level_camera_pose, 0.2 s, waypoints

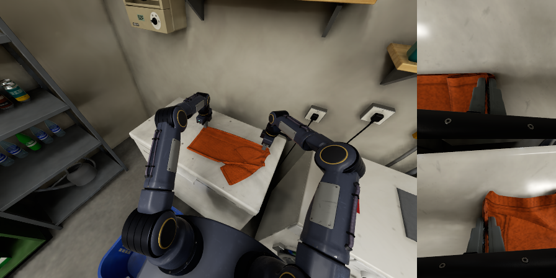R 325 662 515, -1 100 0, -52 0 -85, 5. L -19 661 697, 7 99 12, 53 -14 84, 3. Base. Head 20 49. Camera 686, 0 75 66, 100 0 0
R581666379499600500448500415005 L495665424507599512553486584003 B500500500 E500500

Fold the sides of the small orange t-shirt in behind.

R582666379500600501448501415006 L496665425508599514552484584000
